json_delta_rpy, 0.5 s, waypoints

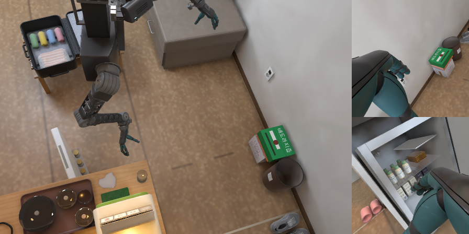R 162 -384 312, 66 -54 -52, -63 -78 2, 96, tips 15 -12 123, 21 106 124, 4 106 125, -13 107 122. L 600 181 918, 4 -8 -100, -95 30 -6, 96, tips 15 12 123, 21 -106 124, 4 -106 125, -13 -107 122. Base. Camera 166 -1035 2274, 14 41 -90, 99 -7 13

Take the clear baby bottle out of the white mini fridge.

{"right": {"position": {"x": -22.4, "y": 4.3, "z": -9.6}, "rotation": {"roll": 1.9, "pitch": 0.9, "yaw": -2.9}, "thumb": {"thumb_x": 0.0, "thumb_y": 0.1, "thumb_z": 0.0}, "index": {"index_x": 0.0, "index_y": -0.1, "index_z": 0.0}, "middle": {"middle_x": -0.1, "middle_y": -0.1, "middle_z": 0.0}, "ring": {"ring_x": -0.1, "ring_y": -0.1, "ring_z": 0.0}}, "left": {"position": {"x": 0.1, "y": -0.1, "z": 0.0}}}
